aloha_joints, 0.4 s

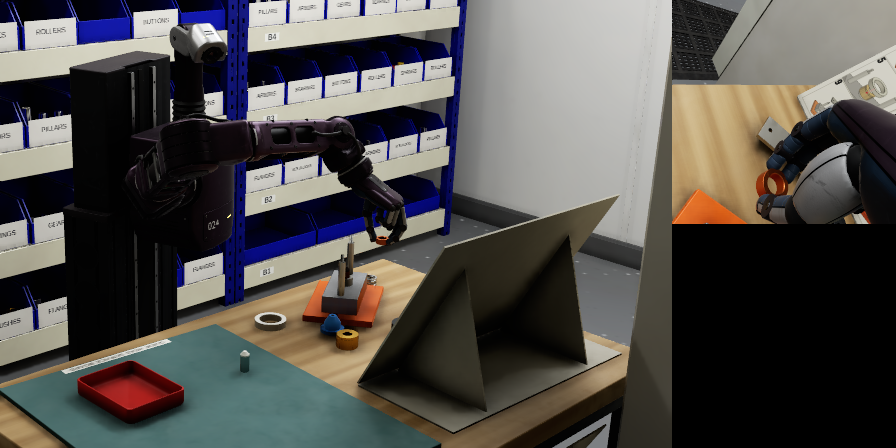R joints 130 43 -114 108 90 -61 51, 515 -112 119, 0 0 -100, 97 25 0, 16, tips 12 23 104, 20 52 105, 5 52 106, -8 35 47, -18 35 43. Torso joints 504. Base. Camera 1176 -1876 759, -37 87 -31, 91 40 4
[2.268, 0.754, -1.994, 1.887, 1.572, -1.065, 0.898, 0.20, 0.012, 0.023, 0.104, 0.020, 0.052, 0.105, 0.005, 0.052, 0.106, -0.008, 0.035, 0.047, -0.018, 0.035, 0.043, 0.504, 0.000, 0.000, 0.000]

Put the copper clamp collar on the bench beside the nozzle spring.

[2.110, 0.579, -2.042, 1.816, 1.398, -0.943, 1.079, 0.02, 0.012, 0.035, 0.101, 0.019, 0.048, 0.104, 0.005, 0.045, 0.103, -0.009, 0.036, 0.046, -0.018, 0.035, 0.044, 0.503, 0.000, 0.000, 0.000]
